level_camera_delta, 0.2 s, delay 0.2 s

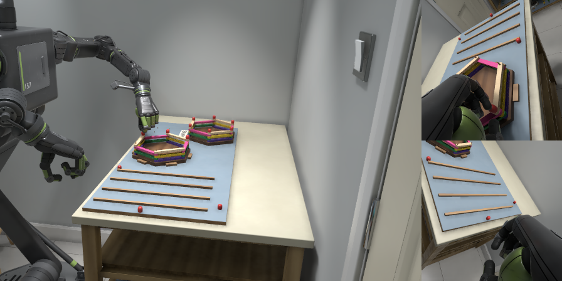R -317 417 833, 1 100 0, 83 -1 56, 8, tips 18 30 107, 18 64 108, 7 43 74, -10 40 66, -21 39 60. L -233 486 1412, 1 100 -2, -40 2 92, 6, tips 18 -31 106, 19 -61 103, 6 -43 74, -10 -40 65, -21 -39 59. Base. Camera 557, 2 34 94, 100 -5 0

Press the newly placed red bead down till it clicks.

R502500504500500500501t500501499i500499500m499500500r500500500l500500500 L497507503502500502504t500500500i498494509m500500500r500500499l500500500 B500500500
